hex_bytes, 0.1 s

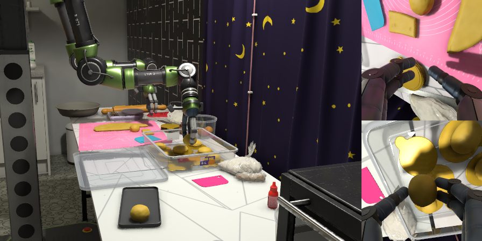R 39 376 1343, 0 100 -1, -21 1 98, 39, tips 0 -28 145, 12 28 146, -12 28 146. L -141 397 1914, 18 89 -42, -35 46 82, 20, tips 0 19 145, 12 -18 146, -12 -18 146. Base. Camera 1232, 0 22 97, 100 -1 0

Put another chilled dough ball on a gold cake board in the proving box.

7AE85C8A080E8127B0CE1800800800800800800800800800800800800800800800D69800800800800800800800800800800800800
